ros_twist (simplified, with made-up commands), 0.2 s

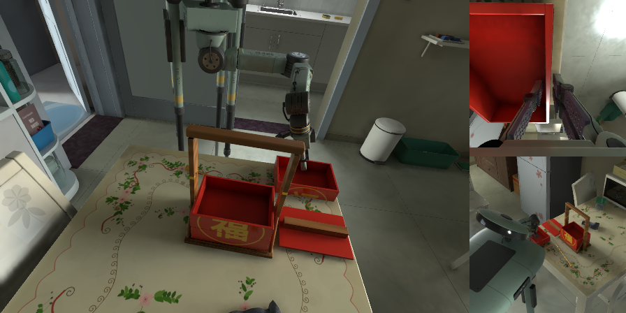R 697 259 798, 13 31 -94, -92 38 0, 18. Base. Camera 1245 -210 1346, -73 26 -63, 27 96 9

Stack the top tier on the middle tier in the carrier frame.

twist: {linear: {x: -0.002, y: 0.000, z: -0.009}, angular: {x: 0.00, y: 0.00, z: 0.00}}
gripper: {position: 0.018}
cmd_vel: {linear: {x: 0.000, y: 0.000}, angular: {z: 0.00}}
